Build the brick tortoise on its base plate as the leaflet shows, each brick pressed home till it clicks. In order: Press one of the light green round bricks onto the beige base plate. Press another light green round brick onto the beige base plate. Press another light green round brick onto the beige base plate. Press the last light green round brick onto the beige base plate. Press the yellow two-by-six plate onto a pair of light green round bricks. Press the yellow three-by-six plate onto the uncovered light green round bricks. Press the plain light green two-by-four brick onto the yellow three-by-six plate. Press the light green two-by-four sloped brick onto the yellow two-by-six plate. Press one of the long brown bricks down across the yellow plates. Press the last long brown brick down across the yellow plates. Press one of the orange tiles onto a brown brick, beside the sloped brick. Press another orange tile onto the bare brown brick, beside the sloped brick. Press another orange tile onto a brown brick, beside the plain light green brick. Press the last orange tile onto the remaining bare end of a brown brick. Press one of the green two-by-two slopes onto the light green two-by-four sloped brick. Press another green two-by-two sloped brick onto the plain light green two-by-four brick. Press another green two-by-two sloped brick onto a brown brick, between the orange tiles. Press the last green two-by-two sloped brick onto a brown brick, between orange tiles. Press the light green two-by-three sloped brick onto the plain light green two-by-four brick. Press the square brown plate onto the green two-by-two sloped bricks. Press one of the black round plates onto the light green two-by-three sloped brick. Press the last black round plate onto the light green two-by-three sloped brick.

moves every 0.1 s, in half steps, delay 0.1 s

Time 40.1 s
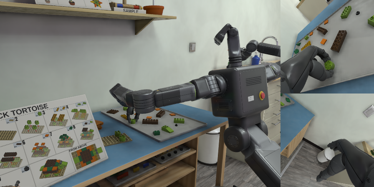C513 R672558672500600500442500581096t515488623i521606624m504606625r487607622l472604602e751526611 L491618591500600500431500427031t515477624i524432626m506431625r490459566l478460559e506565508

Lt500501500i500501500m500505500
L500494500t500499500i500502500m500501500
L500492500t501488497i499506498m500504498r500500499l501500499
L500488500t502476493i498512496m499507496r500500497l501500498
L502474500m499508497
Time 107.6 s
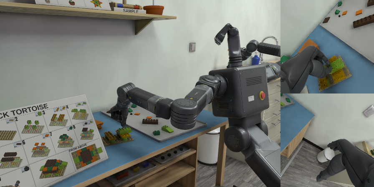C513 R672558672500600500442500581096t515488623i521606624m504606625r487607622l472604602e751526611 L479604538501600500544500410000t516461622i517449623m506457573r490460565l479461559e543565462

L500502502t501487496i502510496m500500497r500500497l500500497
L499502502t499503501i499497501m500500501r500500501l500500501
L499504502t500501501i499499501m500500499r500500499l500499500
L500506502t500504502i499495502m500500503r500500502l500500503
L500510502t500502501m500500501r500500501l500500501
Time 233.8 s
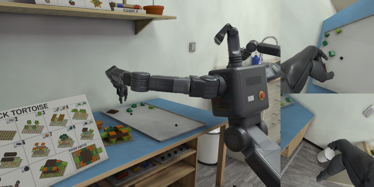C513 R672558672500600500442500581096t515488623i521606624m504606625r487607622l472604602e751526611 L475596629501600500461500408027t515483624i515424625m506457574r490460566l478461560e502549540

L538510602500528502500
L538522590500524500500
L526544558500516500500e533520581
L510558524
L498554500
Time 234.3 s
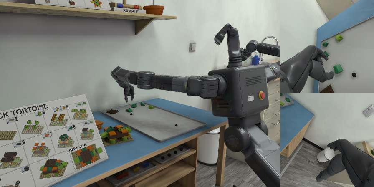C513 R672558673500600500442500581096t515488623i521606624m504606625r487607622l472604602e751526610 L484603650500600499444500417027t515483624i515424625m506457574r490460566l478461560e510552569

L499540496
L499520496
hold
hold
hold
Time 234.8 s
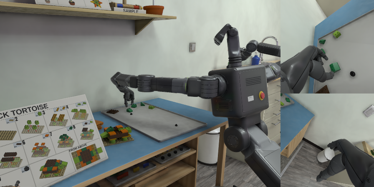C513 R672558672500600500442500581096t515488623i521606624m504606625r487607622l472604602e751526610 L483610650500600500444500417027t515483624i515424625m506457574r490460566l478461560e511556569

hold
hold
hold
L501498496
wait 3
L499514494
L499528494
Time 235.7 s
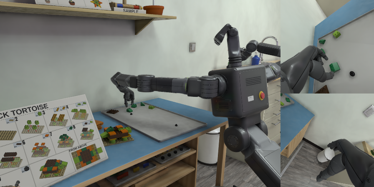C513 R672558672500600500442500581096t515488623i521606624m504606625r487607622l472604602e750526610 L483610650500600500444500417027t515483624i515424625m506457574r490460566l478461560e510556569

L499536494502502500500
L501528498t500497500i500503500
L501518498t500495500i500505500
L500508498t500495500
L500502498t500495500i500505500
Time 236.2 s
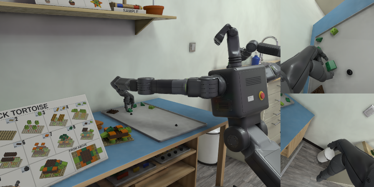C513 R672558672500600500442500581096t515488623i521606624m504606625r487607622l472604602e750526611 L483617649500600500444501417024t515481624i515426625m506457574r490460566l478461560e510560569

Lt500496500i500505500
Lt500496500i500505500
Lt500496500i500505500
L501496498t500499500i500502500
L501494498t501487497i502513497m500500498r500500499l500500499
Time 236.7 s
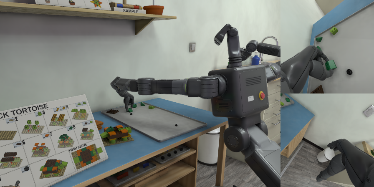C513 R672558672500600500442500581096t515488623i521606624m504606625r487607622l472604602e750526610 L483617649500600500444501417016t515475625i515431626m506457574r490460566l478461560e511561569

L500492498t502475491i504525491m500500497r500500497l501500497
L500486498t504466487i506532486m500500497
L500472498t503468487m500500497r500500497l501499497
L501454498t503467487i506533486m500500497r500500497l501499497
L501430498m500500497e495460497
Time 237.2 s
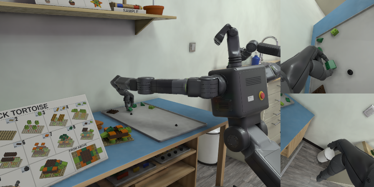C513 R672558672500600500442500581096t515488623i521606624m504606625r487607622l472604602e750526610 L483614649500600500444501417013t515473624i515433625m507457570r490460563l479461556e510559569

L501414494500498500500m500500497r500500497l500500498
L499410469500492500500m500500497r500500497l500500498
L498424439500484500500
L494452403500474500500t504467487m500500497r500499497l500499498
L495478382500468500500e469480343
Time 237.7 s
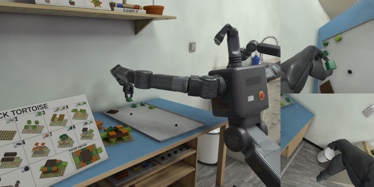C513 R672558673500600500442500581096t515488623i521606624m504606625r487607622l472604602e751526610 L483595642500600500450500414013t515473624i516433625m507457566r491460559l479460553e506549559

L497496373500466498500
L499498373500468498500m500499498r499499499l500499499
L499498375500468498500
L497498375500468500500
L497498373500466500500r500498499
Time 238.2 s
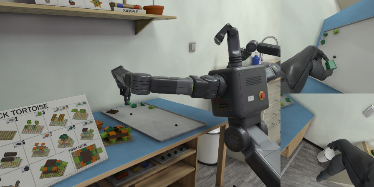C513 R672558672500600500442500581096t515488623i521606624m504606625r487607622l472604602e751526611 L482594611500600500476500403014t515473624i516433625m507456563r490458557l478459551e503548521

L495498374500466500500
L495498374500466498500
L495498376498468499500
L497498375498468500500
L495498376498466500500e568536404
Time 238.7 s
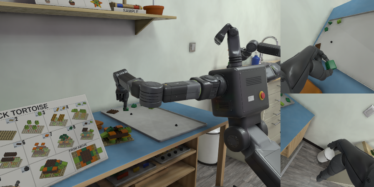C513 R672558672500600500442500581096t515488623i521606624m504606625r487607622l472604602e751526611 L480594580500600501505501400014t515473624i516433625m507456563r490457556l478458551e513553491

L495498374500466500500e572542413
L495500376500466498500e574542423
L496500380500468498500e577536433
L495504384498468499500e575530443
L495516400498474500500
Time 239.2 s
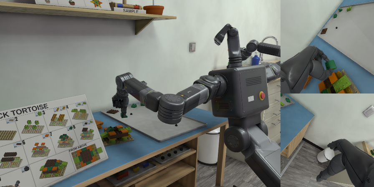C513 R672558672500600500442500581096t515488623i521606624m504606625r487607622l472604602e750526610 L479594550500600501533501406014t515473624i516433625m507456563r490457556l478458551e531562470

L497528427498480500500
L499536459t505467487m500499500
L499536486
L498524500500498500500
hold
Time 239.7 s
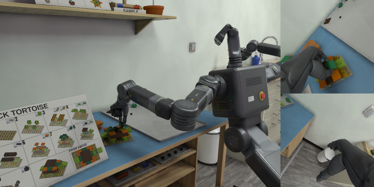C513 R672558672500600500442500581096t515488623i521606624m504606625r487607622l472604602e750526611 L479601536500600500544500410014t516473624i516433625m507455563r490457556l478458551e543566462

hold
hold
L500498502
hold
L499498506
L499500506
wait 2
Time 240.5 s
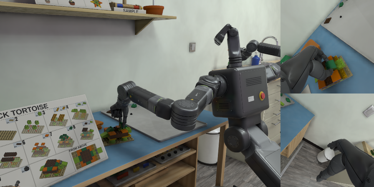C513 R672558672500600500442500581096t515488623i521606624m504606625r487607622l472604602e750526611 L479602537500600501545501411014t516473624i516433625m507455563r490457556l478458551e543566462

L500498502
hold
L498500500
L491506498498502499500
L489510496
L491508498
L496506501
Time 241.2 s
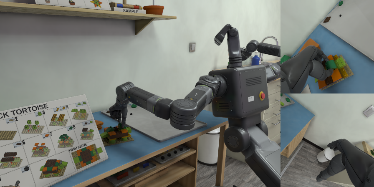C513 R672558672500600500442500581096t515488623i521606624m504606625r487607622l472604602e750526611 L478603536500600500544500410014t516473624i516433625m507455563r490457556l478458551e542566463

L500508500
L500508502
hold
hold
L500506502
L500510502e502510500
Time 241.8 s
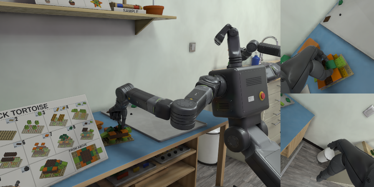C513 R672558672500600500442500581096t515488623i521606624m504606625r487607622l472604602e750526611 L477605536500600500544500410014t516473624i516433625m507455563r490457556l478458551e542566463

L500512502500500500500
L500516500
L500520500
L500520500
hold
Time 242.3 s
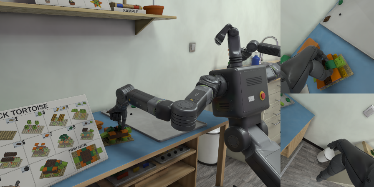C513 R672558672500600500442500581096t515488623i521606624m504606625r487607622l472604602e750526611 L477606536500600500544500410014t516473624i516434625m507455563r490457556l478458551e543567463

hold
hold
L500508500t502482495i502517495
L500502500t500499500i500500501
L500498500t500501500i500499500
L500496500t500501500i500499500
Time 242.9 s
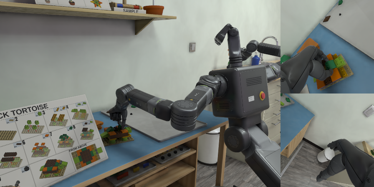C513 R672558672500600500442500581096t515488623i521606624m504606625r487607622l472604602e750526611 L477606536500600500544500410016t516475624i515432626m507455563r490457556l478458551e543567463

L500494502t500502499i500499499
L499488502t500502500i500498500
L499472504t500509500i500492500m500501504r500502503l500501501
L500456510t500507500i500492500m500502507r500501503l500502505
L507454539500502500500t500505500i500495500m500502507r500502507l500501504
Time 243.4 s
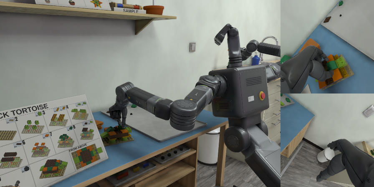C513 R672558672500600500442500581096t515488623i521606624m504606625r487607622l472604602e750526611 L477602536500600500544500410024t515480624i515426626m507455565r490458557l478459552e542566463

L513462573500506500500m500501507r500500504l500501503
L518478603500508500500i500501500r500501502l500500502e445484536
L522492618500508500500m500499503r500500502
L523498622500508500500t500499500m499499502l501500502
L524498622500508500500
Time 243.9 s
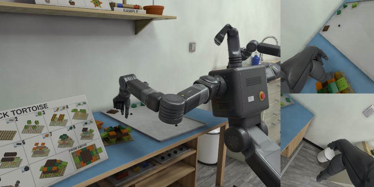C513 R672558672500600500442500581096t515488623i521606624m504606625r487607622l472604602e750526611 L481596557500600500539500408028t515483624i515424625m507457573r490459563l478460556e532562469

L525500624500508500500r500500502l501500502
L525500624500508500500
L523500622500508500500
L523498622502508500500r500501501l500501501
L523498622502506501500e445468597
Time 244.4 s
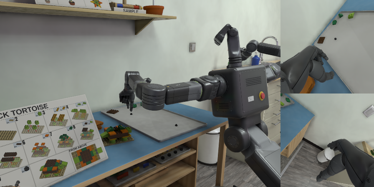C513 R672558672500600500442500581096t515488623i521606624m504606625r487607622l472604602e750526611 L487596587500600499533499406028t515483624i515424625m506456574r490459565l479460559e516555487

L524498622500506502500
L523498622500508502500
L522500620500508500500
L522500620502508500500
L524498620502508500500
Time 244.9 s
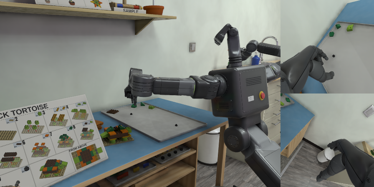C513 R672558672500600500442500581096t515488623i521606624m504606625r487607622l472604602e750526611 L493596620500600499526499403027t515483624i515424625m506456574r490460566l479461559e503547518

L524498620502508501500
L524496622500508502500e500486621
L524498620500508502500e508488621
L524498622502508500500e516494622
L524500618502506500500e525498615
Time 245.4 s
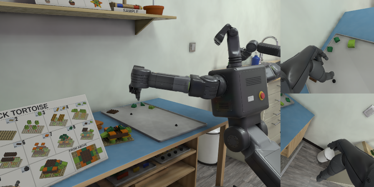C513 R672558672500600500442500581096t515488623i521606624m504606625r487607622l472604602e750526611 L498596647500600499520499402027t515483624i515424625m506456574r490460566l479461559e503545542

L524496618502506500500
L524496618500508502500
L522500620500508502500
L521506616502508501500
L519518607502506501500
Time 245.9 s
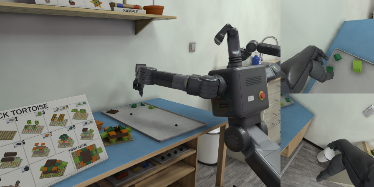C513 R672558673500600500442500581096t515488623i521606624m504606625r487607622l472604602e751526611 L505597680500600499513499401027t515483624i515424625m506456574r490460566l479461559e516548578

L514542567502504501500
L505560530
L497558503
L495542497
L500522498
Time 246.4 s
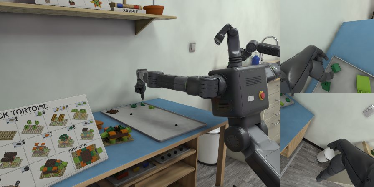C513 R672558672500600500442500581096t515488623i521606624m504606625r487607622l472604602e751526610 L506608689500600500511500401027t515482624i515424625m506456574r490460566l479461559e524555589

L500508498500500500500
hold
hold
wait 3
L499496494
hold
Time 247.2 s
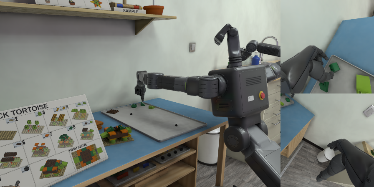C513 R672558672500600500442500581096t515488623i521606624m504606625r487607622l472604602e751526610 L506610689500600500511500401027t515482624i515424625m506456574r490460566l479461559e524557589

L499496494
hold
hold
L499514496e500502500
L501530496e500510500
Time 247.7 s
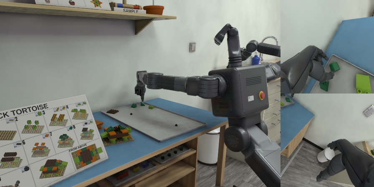C513 R672558672500600500442500581096t515488623i521606624m504606625r487607622l472604602e751526610 L506610688500600500511500401027t515482624i515424625m506456574r490460566l479461559e524556588

L501536496e502516501
L500530498t500497500i500503500
L500516498t500495500i500505500
L500510498
Lt500496500i500505500
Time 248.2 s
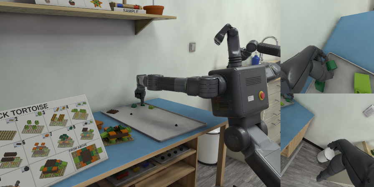C513 R672558672500600500442500581096t515488623i521606624m504606625r487607622l472604602e751526610 L506617688500600500511500401024t515480624i515426626m506456574r490460566l479461559e524559588

L500500498t499496500i499505500
Li499505500
Lt500496500i500505500
L501496496t500499500i500502500
L501494496t501487497i502514496m500500499r500500499l500499499
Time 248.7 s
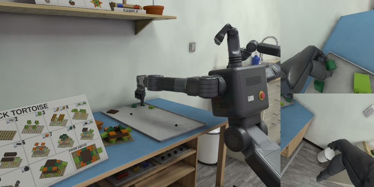C513 R672558672500600500442500581096t515488623i521606624m504606625r487607622l472604602e751526610 L506617688500600500511500401017t515476624i515432626m506456574r490460566l479461559e524560589

L500490498t503475492i504526491m501500497r500500497l501500497
L500486498t504467487i506533486
L500472498m500500497r500500497l501499497
L500458498t503467487i506533486m500500497r500500497l501499497
L500436498m500500497
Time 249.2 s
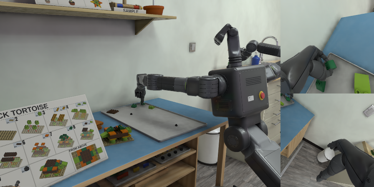C513 R672558673500600500442500581096t515488623i521606624m504606625r487607622l472604602e751526610 L506614688500600500511500401014t515473624i515433625m506456571r490460562l479461556e524558588

L499420494500498500500m500500497r500500497l500500498
L494410475500492500500e477446473
L487418452500484500500m500500497r500499497l500500498e461440448
L480446423500472500500
L475474403500464500500
